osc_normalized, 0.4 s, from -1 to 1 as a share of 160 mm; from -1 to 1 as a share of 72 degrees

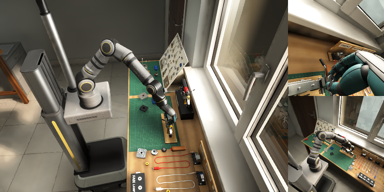R 497 -270 140, 0 2 -100, 55 -83 -1, 10, tips 12 28 104, 20 51 105, 5 50 105. Base. Camera 264 -955 998, 10 72 -68, 98 -18 -5

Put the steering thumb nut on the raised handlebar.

[0.007, 0.002, 0.009, -0.007, 0.000, -0.442, 1.00, 0.000, 0.000, 0.000, 0.000, 0.000, 0.000, 0.000, 0.000, 0.000, 0.000, 0.000, 0.000]
